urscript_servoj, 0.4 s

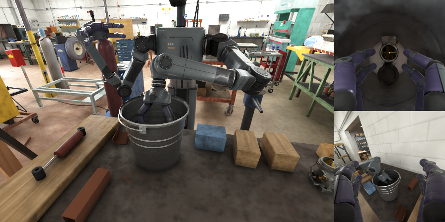R joints 3 25 58 135 -74 90 -106, 401 -303 513, 71 70 -7, 69 -71 -13, 151, tips 22 -87 176, 22 87 176, -22 87 176, -22 -87 176. L joints 67 30 -67 104 -127 95 -26, 594 -18 157, 37 -2 -93, 0 -100 2, 70, tips 22 44 176, 22 -45 176, -22 -45 176, -22 45 176. Torso joints 746. Camera 1146 169 558, -85 -21 -48, -23 97 -1
servoj([0.0522, 0.4387, 1.0038, 2.3644, -1.2870, 1.5646, -1.8462]) # right
rq_move(0) # right
set_thumb([0.022, -0.087, 0.176]) # right
set_index([0.022, 0.087, 0.176]) # right
set_middle([-0.022, 0.087, 0.176]) # right
set_ring([-0.022, -0.087, 0.176]) # right
servoj([1.1668, 0.5302, -1.1609, 1.8237, -2.2118, 1.6603, -0.4487]) # left
rq_move(137) # left
set_thumb([0.022, 0.044, 0.176]) # left
set_index([0.022, -0.045, 0.176]) # left
set_middle([-0.022, -0.045, 0.176]) # left
set_ring([-0.022, 0.045, 0.176]) # left
set_torso([0.746])

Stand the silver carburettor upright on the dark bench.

servoj([0.0519, 0.4374, 1.0043, 2.3646, -1.2864, 1.5650, -1.8472]) # right
servoj([1.0960, 0.5252, -1.1955, 1.7698, -2.2887, 1.5669, -0.4728]) # left
